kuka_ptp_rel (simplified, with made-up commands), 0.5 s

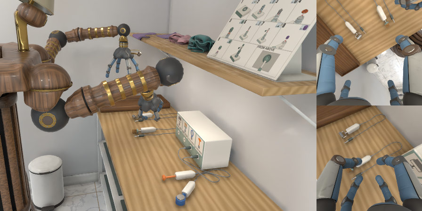R joints 19 111 -110 107 -108 38 10, 710 162 961, 41 45 -79, 15 -89 -43, 66, tips 0 -43 179, 43 0 179, 0 43 179, -43 0 178. L joints 70 110 -78 97 111 -98 120, 638 451 1148, 0 0 -100, 0 -100 0, 195, tips 0 110 179, 110 0 179, 0 -110 179, -110 0 179. Torso joints 222. Base. Camera -26 -1166 1559, 48 81 -34, 87 -49 5

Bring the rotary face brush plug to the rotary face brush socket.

R: PTP_REL {A1 3.90, A2 -9.22, A3 7.65, A4 -6.27, A5 23.17, A6 2.87, A7 -48.32}
R: GRIP(66.5)
L: PTP_REL {A1 0.01, A2 -0.04, A3 -0.03, A4 0.06, A5 -0.04, A6 0.05, A7 0.02}
